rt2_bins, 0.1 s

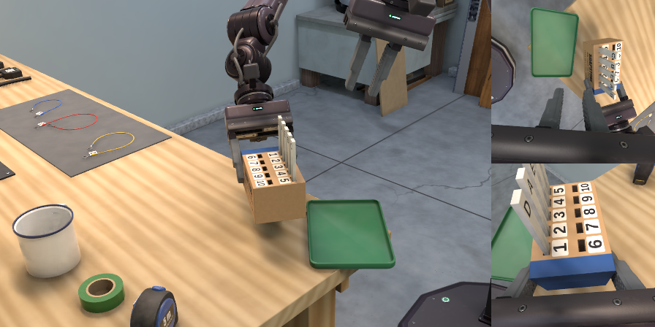R 503 -323 80, 52 57 -63, 73 -68 -2, 79. L 454 -179 244, 17 -27 -95, 57 -76 32, 24. Camera 1150 195 526, -67 -58 -46, -63 77 -6

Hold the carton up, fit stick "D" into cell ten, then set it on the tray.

0 128 132 131 124 125 124 95 128 128 128 128 128 128 199
